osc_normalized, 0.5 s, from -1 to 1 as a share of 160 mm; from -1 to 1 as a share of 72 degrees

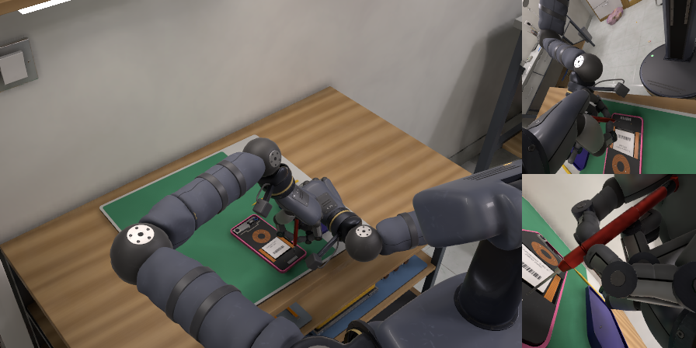R 609 -21 835, 77 -5 -64, 62 31 72, 0, tips 35 65 102, 21 42 64, 5 40 64, -10 38 59, -22 38 55. L 482 50 853, 12 10 -99, 49 86 15, 0, tips 18 -37 106, 19 -57 108, 6 -45 63, -10 -43 56, -22 -42 51. Base. Camera -283 470 1796, 69 -31 -66, -39 -92 2

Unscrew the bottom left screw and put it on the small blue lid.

[0.000, 0.000, 0.000, 0.000, 0.000, 0.000, 1.00, 0.000, 0.000, 0.000, 0.000, 0.000, 0.000, 0.000, 0.000, 0.000, 0.000, 0.000, 0.000, 0.000, 0.000, 0.000, 0.001, 0.000, -0.013, -0.001, 0.001, 0.035, 1.00, 0.000, 0.000, 0.000, 0.000, 0.000, 0.000, 0.000, 0.000, 0.000, 0.000, 0.000, 0.000, 0.000, 0.000, 0.000, 0.000, 0.000, 0.000]
